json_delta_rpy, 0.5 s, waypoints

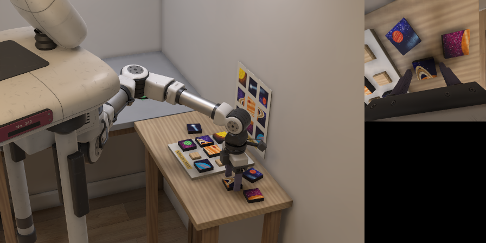R 697 -159 21, 0 1 -100, -45 -89 -1, 69. Camera -448 -1127 1126, 59 62 -51, 73 -68 2

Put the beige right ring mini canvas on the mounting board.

{"arm": {"position": {"x": 0.1, "y": 0.3, "z": -6.7}, "rotation": {"roll": 0.0, "pitch": -0.1, "yaw": 0.1}, "grip": 0.41}}
